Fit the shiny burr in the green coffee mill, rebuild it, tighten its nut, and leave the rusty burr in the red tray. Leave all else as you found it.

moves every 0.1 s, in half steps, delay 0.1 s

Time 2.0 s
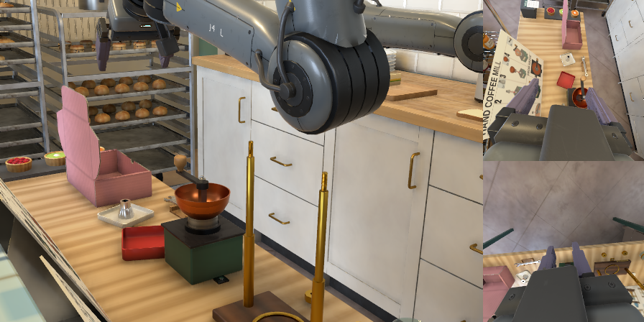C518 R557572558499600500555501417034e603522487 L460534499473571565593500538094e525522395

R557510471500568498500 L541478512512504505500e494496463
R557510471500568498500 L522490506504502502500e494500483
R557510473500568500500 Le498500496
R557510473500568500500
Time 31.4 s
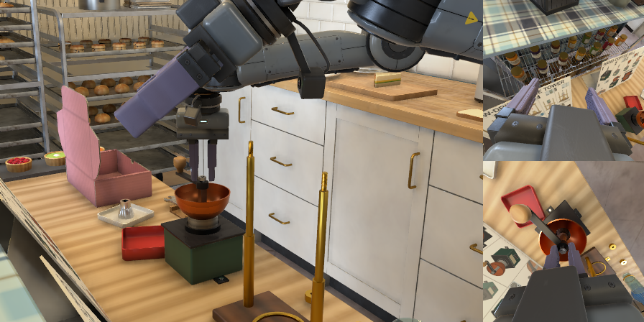C518 R486592515500600499600500494021e566524496 L479529385424564501502500600094e606522394

R500500500500608500500e487498489
R502502500500608500500e498500498
R500500500500610500500e500500502
R500500500500610498500e498498502
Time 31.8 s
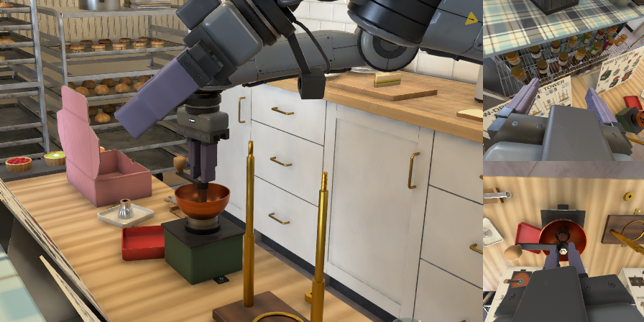C518 R486593515500600499562500422021e562524493 L479530385424564502502500600094e606522394

R500500500500602500500e498498502
R500500502502562500500
R500500500500522500500
hold
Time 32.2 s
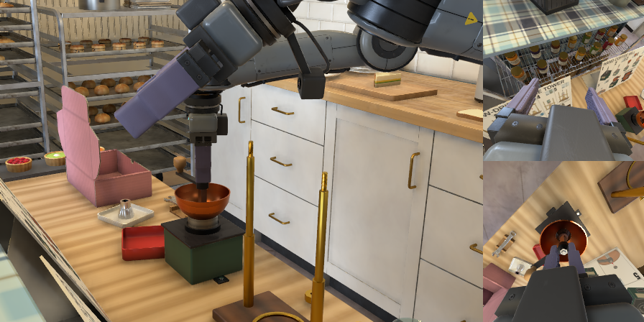C518 R486592515500600500508500400021e562524493 L479530385424564502502500600094e606522394

R500500500500498500479
hold
R500500500
R500500500500500500500
